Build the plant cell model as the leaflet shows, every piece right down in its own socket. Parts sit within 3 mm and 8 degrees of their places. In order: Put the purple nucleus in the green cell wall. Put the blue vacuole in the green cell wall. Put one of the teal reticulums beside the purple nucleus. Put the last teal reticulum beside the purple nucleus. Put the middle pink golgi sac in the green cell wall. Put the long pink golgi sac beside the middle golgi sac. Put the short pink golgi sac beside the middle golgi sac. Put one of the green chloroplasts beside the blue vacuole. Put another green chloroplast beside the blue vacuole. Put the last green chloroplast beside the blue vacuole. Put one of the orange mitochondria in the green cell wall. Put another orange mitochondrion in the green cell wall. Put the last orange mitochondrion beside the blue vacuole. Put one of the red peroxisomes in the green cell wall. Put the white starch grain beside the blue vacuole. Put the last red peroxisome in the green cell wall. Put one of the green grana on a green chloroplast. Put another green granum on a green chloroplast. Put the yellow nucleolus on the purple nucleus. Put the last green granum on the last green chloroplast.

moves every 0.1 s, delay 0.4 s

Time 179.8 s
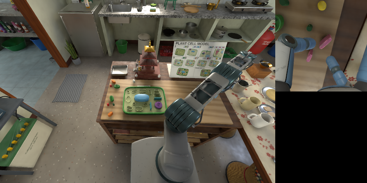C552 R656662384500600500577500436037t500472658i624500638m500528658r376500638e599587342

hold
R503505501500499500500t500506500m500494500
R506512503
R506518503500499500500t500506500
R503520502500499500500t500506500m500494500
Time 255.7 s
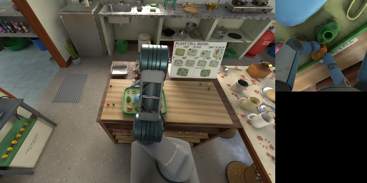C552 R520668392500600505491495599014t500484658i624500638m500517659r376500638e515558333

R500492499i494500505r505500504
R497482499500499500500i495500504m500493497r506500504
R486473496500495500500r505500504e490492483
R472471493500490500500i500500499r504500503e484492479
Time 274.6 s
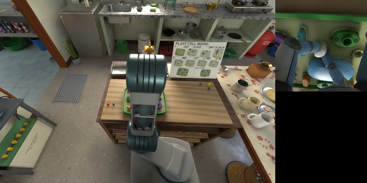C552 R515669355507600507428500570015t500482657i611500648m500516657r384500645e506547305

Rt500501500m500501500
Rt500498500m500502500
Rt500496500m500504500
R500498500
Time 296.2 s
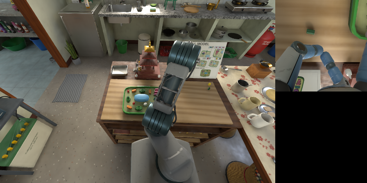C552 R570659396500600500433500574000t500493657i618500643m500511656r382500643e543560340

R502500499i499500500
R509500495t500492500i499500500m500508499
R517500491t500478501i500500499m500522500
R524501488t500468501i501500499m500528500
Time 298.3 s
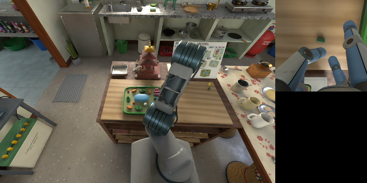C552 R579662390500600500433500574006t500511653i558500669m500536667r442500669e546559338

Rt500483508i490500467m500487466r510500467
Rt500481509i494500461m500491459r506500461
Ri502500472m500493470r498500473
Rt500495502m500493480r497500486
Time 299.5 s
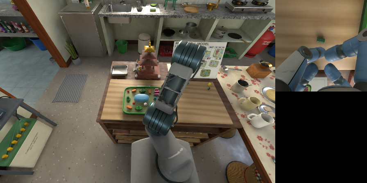C552 R579662390500600500433500574002t500500657i521500626m500521626r479500626e546559338

Rt500499500
Rt500499500m500499500
Rt500499500
Rt500499500
Rt500499500
Rt500499500m500499500
Rt500499500
R500500500500498500500t500491500m500495502
R500500500500492500500m500495502
R500500500500484500500t500491499m500495502
R500500500500475500500t500491499m500495501
R500503499500469500500t500488500m500494501
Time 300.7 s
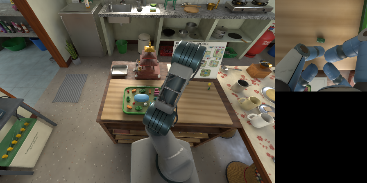C552 R579662390500600500433500574003t500496657i521500625m500519628r479500625e546559338

R500510499500468500500t500488502m500494501
R500516500500473500500m500494501
R500518500500485500500t500496501m500495501
R500515500500495500500m500497502
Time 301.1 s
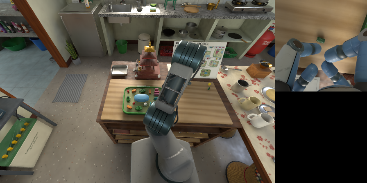C552 R579662390500600500418500558008t500486656i521500625m500513630r479500625e547559338

R500509500m500500503
Rm500501504
Rm500502504
Rm500502504
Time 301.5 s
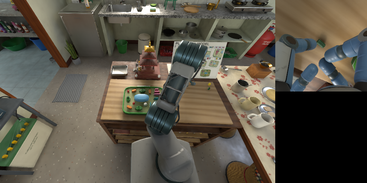C552 R579668390500600500403500524013t500474658i521500625m500507631r479500625e548560340

Rm500494500
Rm500502504
Rm500503505
Rm500506506
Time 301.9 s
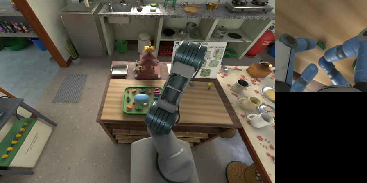C552 R579670390500600500403500524014t500474658i521500625m500507636r479500625e549561341

Rm500505505
Rm500504505
Rm500504505
Rm500504504
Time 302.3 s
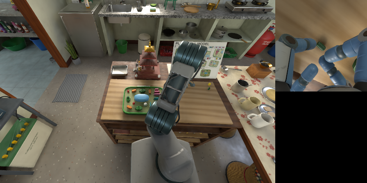C552 R579670390500600500403500524015t500474658i521500625m500508640r479500625e549561341

Rm500504504
Rm500504504
Rm500504504
Rm500504504
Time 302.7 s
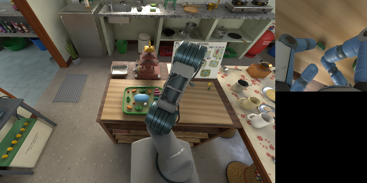C552 R579670390500600500403500524021t500474658i521500625m500514646r479500625e549561341

Rm500504504
R500501500m500504504
R500505500m500504503
R500508500m500504503
R500510500m500504503
R500509500m500504503
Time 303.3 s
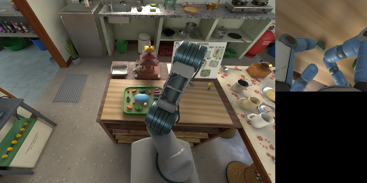C552 R579670390500600500403500524027t500474658i521500625m500520653r479500625e549561341

R500507500
R500504500
hold
hold
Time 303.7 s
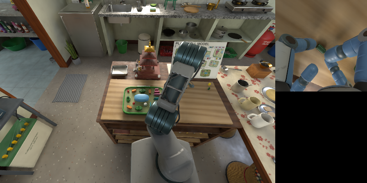C552 R579674390500600500403500524032t500474658i521500625m500524656r479500625e550562342

Rt500504500m500496500
Rt500508500m500493500
Rm500493500
Rt500505500m500494500
hold
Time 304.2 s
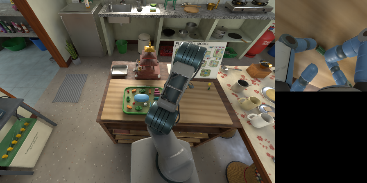C552 R579675390500600500403500524034t500474658i521500625m500527658r479500625e550563343

hold
Rt500502499m500496499
Rt500503499m500495498
Rm500494498
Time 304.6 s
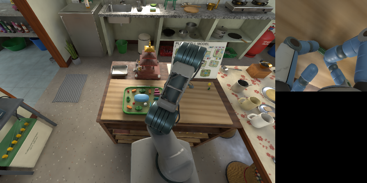C552 R579675390500600500403500524020t500481658i521500625m500520658r479500625e550563343

Rt500504498m500493497
hold
Rm500493496
R500499500
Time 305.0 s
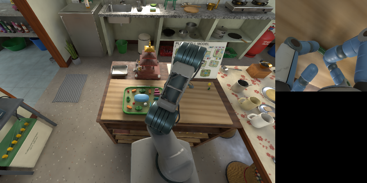C552 R579675390500600500403500524018t500482658i521500625m500519658r479500625e550563343

R500490500
R498479498
R491468492500499500500
R481463483500498500500
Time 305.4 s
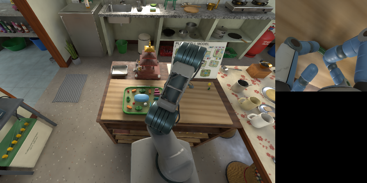C552 R579675390500600500403500524017t500482657i521500625m500518658r479500625e550563343

R469470473500496500500e468479467
R460483465500496500500
R454493460499495500500
R454498459499495500500
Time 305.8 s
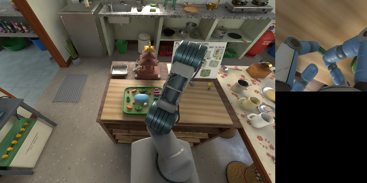C552 R577667389500600500403500523017t500482657i521500625m500518657r479500625e547559339

R454500459499495500500
R453500459499495500500
R453500459499495501500
R454500459499496501500
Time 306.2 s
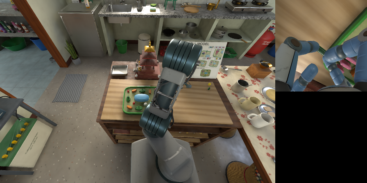C552 R562658375500600501402500517017t500482657i521500625m500518657r479500625e533550324

R454500460499496500500e467497460
R455501461499495500500e467500460
R461507465499496500500e477501469
R471514473499497500500e487502482
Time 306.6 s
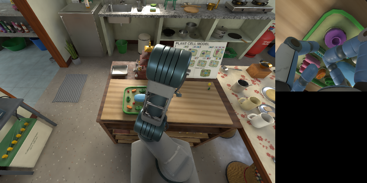C552 R542658358500600501401500510017t500482657i521500625m500518657r479500625e519546308

R484519486e495504498
R493518494e500505508
R499513500e501505510
R501508501e503503505
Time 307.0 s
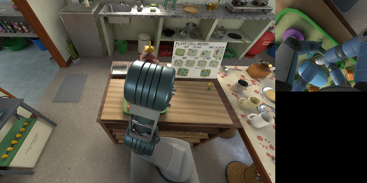C552 R523659343500600501400500504017t500482657i521500625m500518657r479500625e507545293

R500504500e501503502
R500503500e500502500
hold
hold
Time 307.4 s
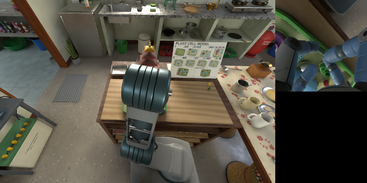C552 R518667339500600500400500503017t500482657i521500625m500518657r479500625e505547293

hold
Rt500489499m500506499
Rt500491498
Rt500491497
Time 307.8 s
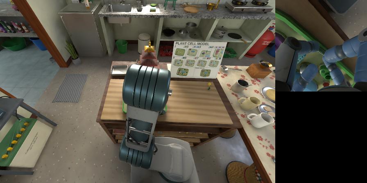C552 R518668339500600500400500503017t500482657i521500625m500518657r479500625e506548294

Rt500491500m500507500
Rt500495502m500509501
Rt500498502m500507501
hold
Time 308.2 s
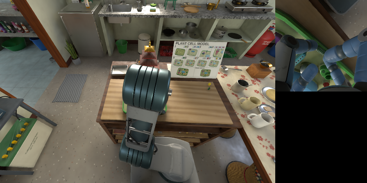C552 R518668339500600500400500503027t500475656i521500625m500521656r479500625e506548294

hold
hold
R500488500
R500476500
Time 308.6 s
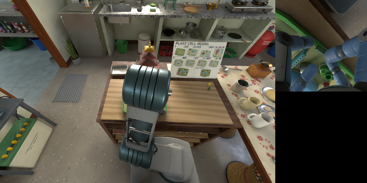C552 R518668339500600500400500503042t500468657i521500625m500529657r479500625e506548294

R500472500
R500477500
R500487500
hold
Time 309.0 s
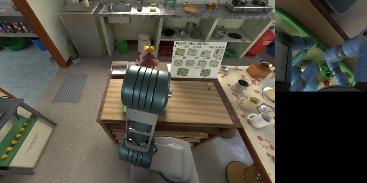C552 R518665339500600500400500503042t500469657i521500625m500530657r479500625e505547292

hold
R500500500
Rt500509501m500494501
hold
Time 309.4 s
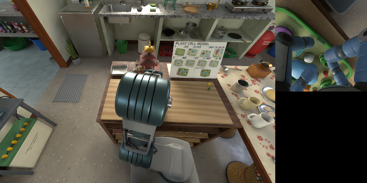C552 R518657339500600500400500503042t500469657i521500625m500530657r479500625e503545285

Rm500493500
Rm500495500
hold
hold
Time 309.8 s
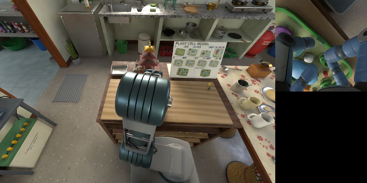C552 R518657339500600500400500503036t500473658i521500625m500528658r479500625e503545285

hold
hold
hold
hold
R500500500502507498500
